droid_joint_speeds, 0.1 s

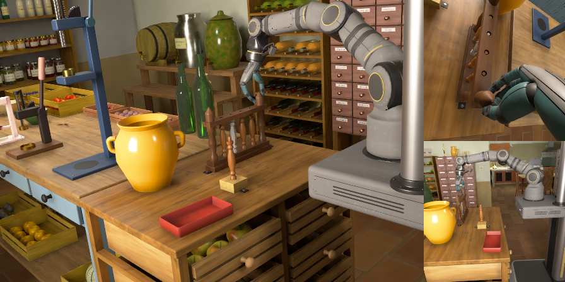R joints 30 54 35 51 -17 74 -61, 585 -107 180, -21 -34 -92, 53 75 -40, 12, tips 9 26 104, 17 58 106, 3 44 104. Torso joints 558. Base. Camera -444 978 506, 73 -62 -30, -66 -74 -10

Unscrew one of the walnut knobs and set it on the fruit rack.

[-0.22, 0.34, 0.17, -0.61, -0.29, 0.82, -2.04, 1.00, 0.000, 0.000, 0.000, 0.000, 0.000, 0.000, 0.000, 0.000, 0.000, 0.000, 0.001, 0.003, 0.01]
